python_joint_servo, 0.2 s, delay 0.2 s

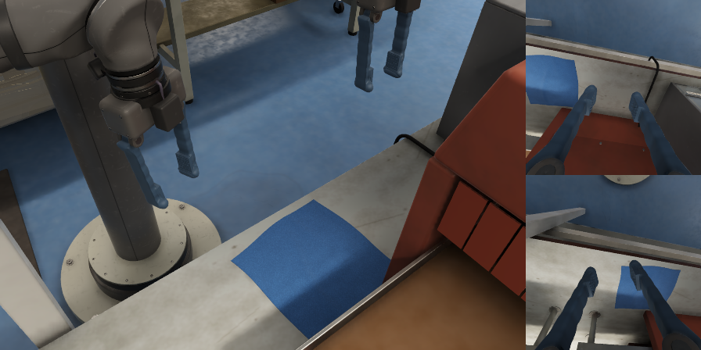R joints 76 12 -86 94 105 -105 85, 499 51 882, 9 7 -99, -49 87 2, 52. L joints 40 69 -35 111 114 -118 81, 474 427 932, 11 -1 -99, -16 99 -2, 54. Camera 945 -38 1356, -61 32 -73, 46 89 0
right.servo_j([1.323, 0.215, -1.504, 1.636, 1.835, -1.839, 1.476])
right.gripper.move(0.052)
left.servo_j([0.694, 1.211, -0.613, 1.938, 1.990, -2.061, 1.417])
left.gripper.move(0.054)

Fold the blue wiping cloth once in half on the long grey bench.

right.servo_j([1.190, 0.138, -1.460, 1.513, 1.538, -1.657, 1.178])
right.gripper.move(0.032)
left.servo_j([0.555, 1.004, -0.590, 1.991, 1.634, -1.902, 1.186])
left.gripper.move(0.032)
